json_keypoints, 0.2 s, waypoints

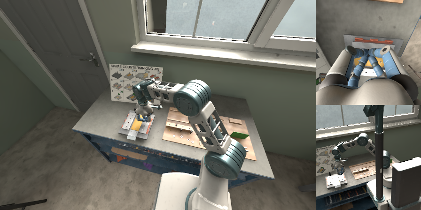R 443 371 79, 0 0 -100, -76 65 0, 7, tips 0 -12 156, 13 0 157, 0 13 157, -12 0 157. Base. Camera 16 182 728, 65 16 -74, 24 -97 0
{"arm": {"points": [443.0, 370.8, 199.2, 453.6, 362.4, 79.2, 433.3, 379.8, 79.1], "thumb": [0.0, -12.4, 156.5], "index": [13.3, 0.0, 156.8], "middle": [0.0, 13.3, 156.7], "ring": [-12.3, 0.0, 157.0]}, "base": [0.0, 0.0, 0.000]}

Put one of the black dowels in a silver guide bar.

{"arm": {"points": [442.9, 370.6, 197.6, 451.0, 364.3, 77.6, 435.8, 377.3, 77.6], "thumb": [0.0, -2.0, 151.0], "index": [-3.7, 0.0, 147.4], "middle": [0.0, -3.0, 147.1], "ring": [4.7, 0.0, 147.1]}}
